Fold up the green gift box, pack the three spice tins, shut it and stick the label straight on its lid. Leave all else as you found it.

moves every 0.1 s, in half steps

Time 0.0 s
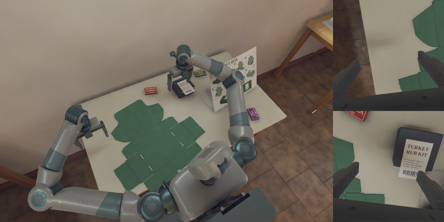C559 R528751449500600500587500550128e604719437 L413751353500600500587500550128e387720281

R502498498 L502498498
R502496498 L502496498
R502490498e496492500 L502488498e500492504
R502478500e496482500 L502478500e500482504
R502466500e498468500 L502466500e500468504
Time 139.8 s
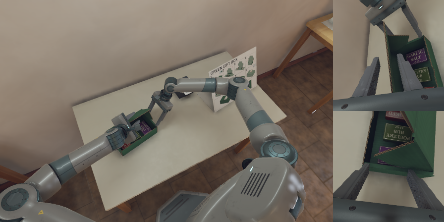C559 R488768396462587470437500578083e596696404 L468727376520565573552557436028e406655264

L498500500500500500500
L500498500500500500472
hold
L500500500
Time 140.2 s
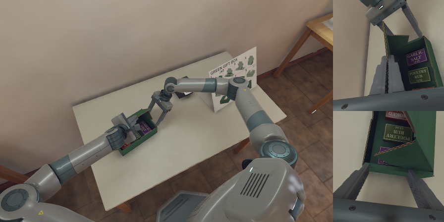C559 R487768396462587469437500578083e596696403 L468727376520565573552557436002e406655264

L504504498513500511500
L506510494528500524500
L507514491545500537500
L505518490556500544500
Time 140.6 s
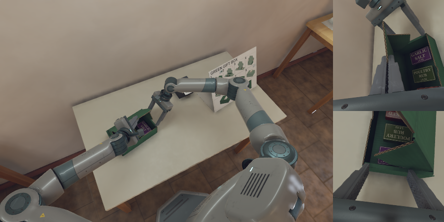C559 R488768396462587469437500578083e596696403 L469728375514558580546568443002e404665261

L505520492562500549500
L504522496566500551500e523676458
L504522498568500553500e535672455
L504524498568500553500e543660455
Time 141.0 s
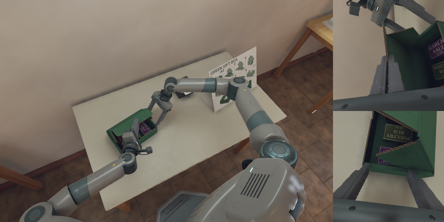C559 R487768396462587469437500578083e596696403 L469731374502530595524592470002e407692255

L504526498566500553500e549648458
L502526498564500551500e554632466
L500528500562500551500e553608482
L498528502560498549500e550584502
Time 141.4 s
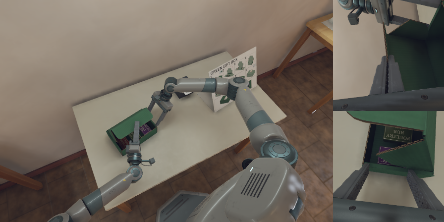C559 R487768396462587469437500578083e596696403 L470735374499494600496600506002e414714248

L498528502558498548500e548566522
L497538508
L489552515511498509528
L484564521481498485500
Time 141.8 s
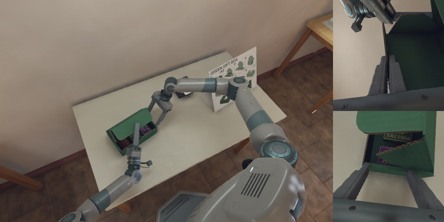C559 R487768396462587469437500578083e596696403 L469740375503470595476592530020e421722251

L482562523461498469526
L485550519459498469500
hold
L502510498475500482500e484476497
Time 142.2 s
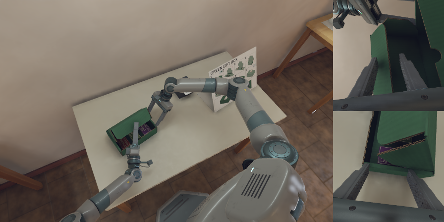C559 R487768396462587469437500578083e596696403 L467748378499486599489598514047e420722250

L513490485468500476500e471460494
L520472474455500465500e458432497
L524462470447500458500e448408506
L533460459447502458500e451400512
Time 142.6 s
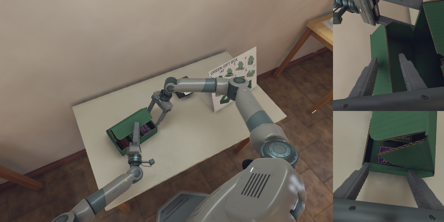C559 R487768396462587469437500578083e596696403 L469745375498505600505600495047e415714250

L542468447453502464500e459410513
L555474434459502469500
L560476425464500473500
L555466434460494475500
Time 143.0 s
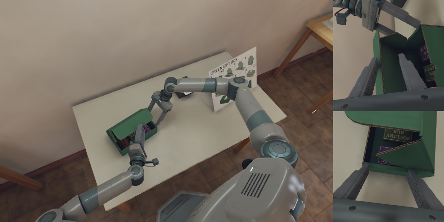C559 R487768396462587469437500578083e596696403 L476740366501529596523593472046e410702252

L542452451456486479504
L526436472449476484500
L515426485443470488500e510362630
L506424496439468491507
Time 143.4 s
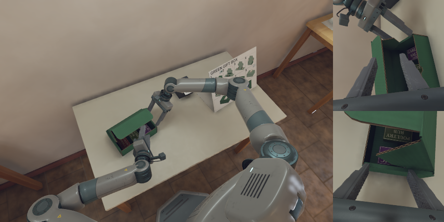C559 R487768396462587469437500578083e596696403 L481733360498548588536582456050e409688264

L496434506437468493500
L484454523437472493506
L468480551433474491500
L455500572431478489508
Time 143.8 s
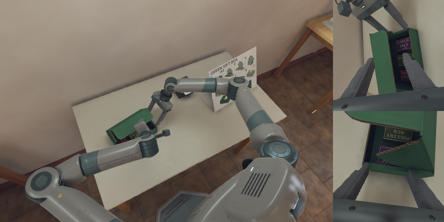C559 R487768396462587469437500578083e596696403 L479724363487577562549560436063e414667281

L450512584431480489500
L451516586435484489510
L456514578441486491500
L461512567451488492505
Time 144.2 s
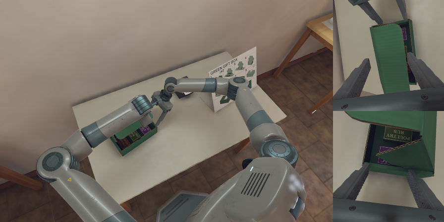C559 R487768396462587469437500578083e596696403 L471726377487595529558531425081e423659295

L471508544465492495500
R504524496
L490502507494498498500
hold
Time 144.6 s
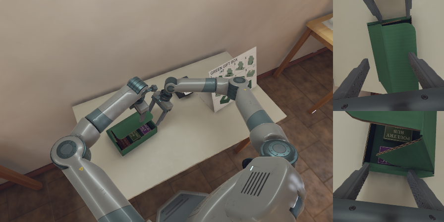C559 R487768396461587469437500578083e596696403 L468727382489599513562517423086e430658302

hold
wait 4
L498502500
hold
hold
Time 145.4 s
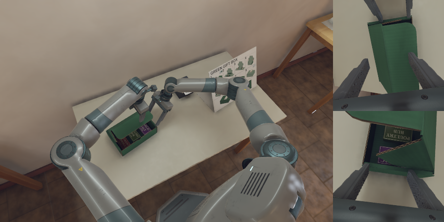C559 R487768396462587469437500578083e596696403 L468727382489598513562517423086e430658302

hold
L498524496
L498546494500500500497
L501566488
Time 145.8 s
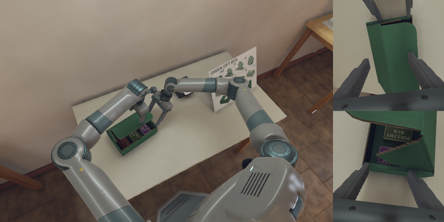C559 R487768396462587469437500578083e596696403 L468730382489598513562517423084e429660302

L505568486500500500497
L511568481
L512566479e498532496
L512564479502500502500e500532498
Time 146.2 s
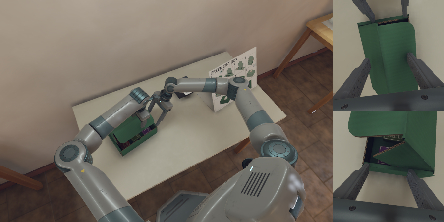C559 R487768396462587469437500578083e596696403 L470742379489599513562517423081e429666301

L511562483504500504493
L505556490513500509500
L500552496521500516492
L494540502532500526500
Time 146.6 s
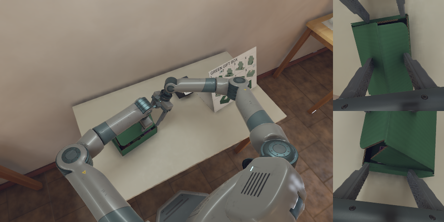C559 R487768396462587469437500578083e596696403 L471750378485597518561524425066e428671300

L492532505539500533487
L496528502534500529500
L502528496528500522497
L505530492519500513500
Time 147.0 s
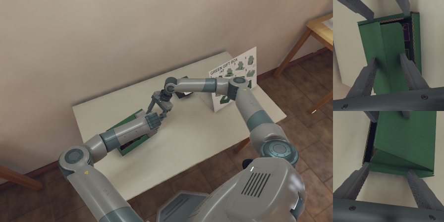C559 R488768396462587469437500578083e596696403 L471755378470588537555548432051e429675300

L509536487513500509503
L511538485504500502500
L513538483494500494503
L513532483472500480500
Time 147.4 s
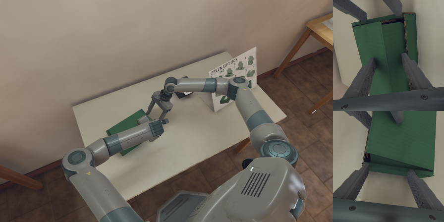C559 R487768396462587469437500578083e596696403 L472760376469587539555550433058e429679299

L513528481453500466500
L513528481440500453500
L514528479436500447505
L515526481440500449500
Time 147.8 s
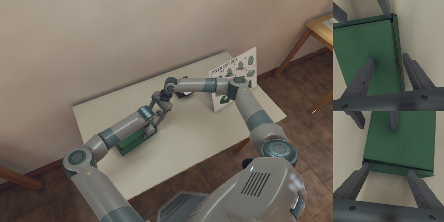C559 R487768396461587469437500578083e596696403 L474764373487598514562519424063e430680300

L513522485448500456500
L511516489466500471500e528518522
L508510493481500483500
hold
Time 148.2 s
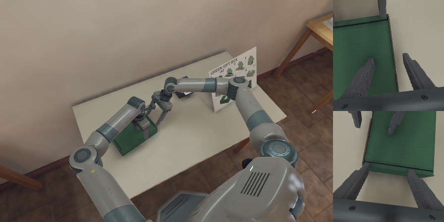C559 R487768396462587469437500578083e596696403 L475767372507599491563489423063e434683303

hold
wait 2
R504498496 L504482496
R506472498504500496500 L502458494
R516454503508502495500 L495438486
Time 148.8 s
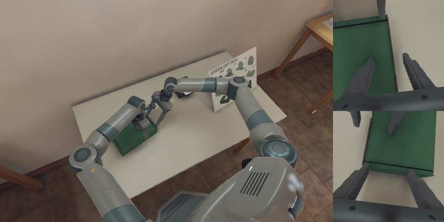C559 R488768396463588470437500578083e597696404 L476765372507599490562488423062e434682303

R529440514514504499500 L482430475502500500500
R561450533528510502500 L462440447504500502500
R593468555541516505492 L440458420504500504490e430470429
R620484575553520508500 L418470398504500504500
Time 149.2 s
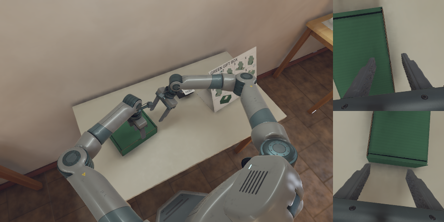C559 R493760399462590479439493579079e606690405 L472756367507599491563489423057e426676297

R637490586561522509493 L405474385504500504488
R647490591565524511500e656478470 L396476376504500504500
R652488593567524511493e653480460 L394474372504500504488
R652484593569524511500 L392474370504500506500
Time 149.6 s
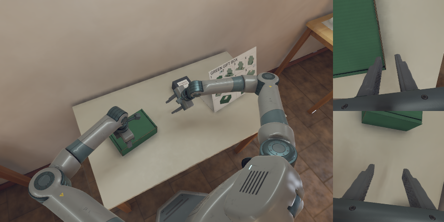C559 R518758415456588519452460578061e631686401 L456752347504600495563493422028e412672277

R654484592569524511493 L394474370504500506489
R654480592569524511500 L394476372504500506500e444476346
R649478589565524511493 L398476378504500504490e456478351
R630478576557520508500 L414480394504500504500e468476368
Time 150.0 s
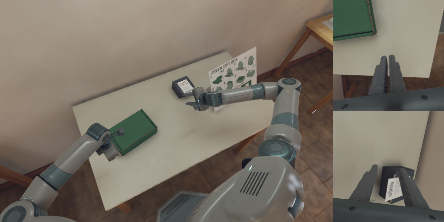C559 R539757428456574550463434566047e653684392 L441748330502600498563497422005e402669252

R603482558547516506496 L431482415502500504495e480482397
R563488537530510504500 L458490447e489490437
hold
R511496507
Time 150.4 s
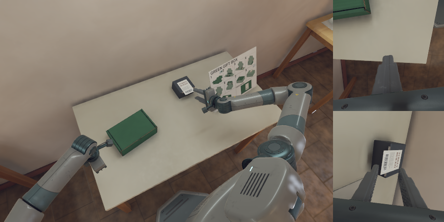C559 R555754437459558570471419551043e662683387 L430745317500600500563500422000e399666238

L498500496
L500500496500500500500
hold
hold
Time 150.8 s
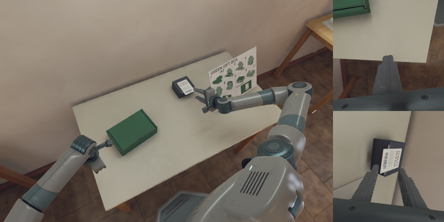C559 R555754438459557571471418550043e662683386 L430746317500600500563500422000e399666238

hold
hold
R493514513
R486528527500502500500
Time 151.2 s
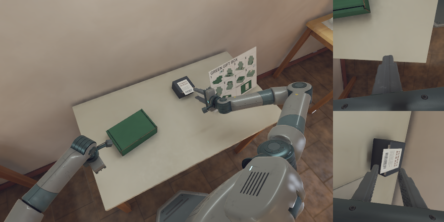C559 R555754438459557571471418550043e662683387 L430746317500600500563500422000e399666238

R477544542
R472552550
R472552552
R474550548
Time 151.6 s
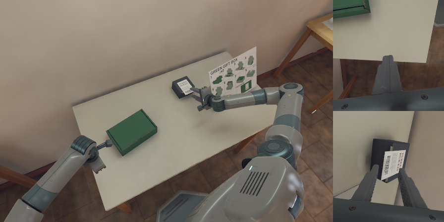C559 R551762446460558571472418550043e656688389 L430746317500600500563500422000e399666238

R479540540 L502498498
R482528531
R488516523
R491504515500500500486
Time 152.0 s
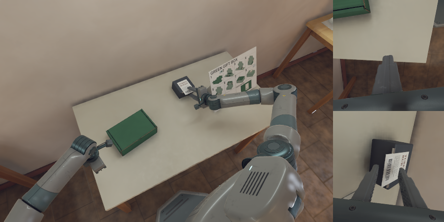C559 R548768453460558571472418550042e651692391 L430746317500600500563500422000e399666238

R494494506
R498486502500500500470
R500486498
R502492498
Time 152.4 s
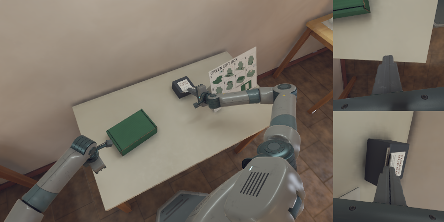C559 R547766454459557572472418550000e651692391 L430746316500600500563500422000e399666238

hold
hold
hold
R502500496
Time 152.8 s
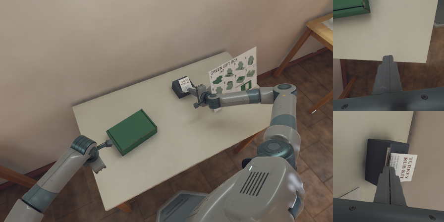C559 R547766454459557572472418550000e651692391 L430746317500600500563500422000e399666238

R500484500
R496466506
R493444513
R489432517e497468512
